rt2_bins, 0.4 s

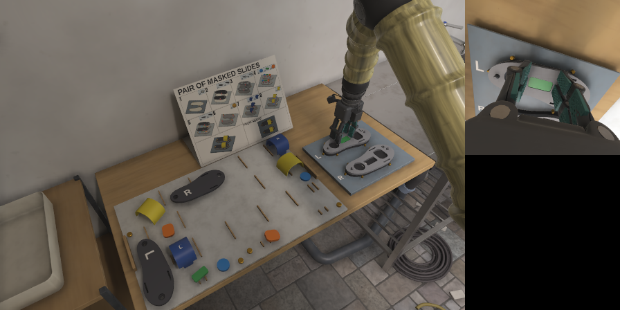R 421 -809 54, 0 1 -100, -60 -80 -1, 51. Base. Camera 392 133 853, 33 -62 -71, -91 -41 -7

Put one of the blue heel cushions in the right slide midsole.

0 135 148 154 129 128 131 138 128 128 128
